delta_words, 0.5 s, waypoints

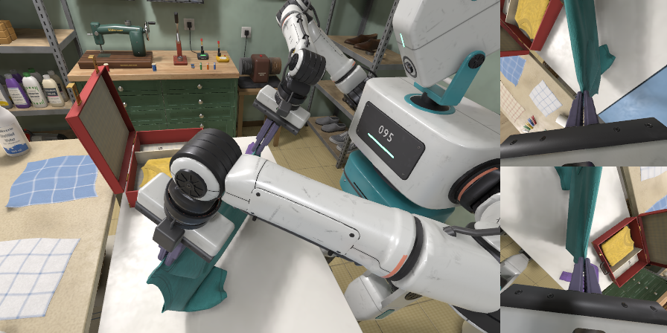R 52 418 597, -31 94 15, -84 -35 42, 3. L -114 419 258, -31 94 16, 84 35 -41, 4. Base. Camera 681, 4 63 78, 100 -7 0

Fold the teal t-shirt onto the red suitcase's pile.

R left 34 down 34 away 18 tipaway 2 tipleft 3 close 3 L left 34 down 34 away 17 tipaway 1 tipleft 3 close 4 B500500500
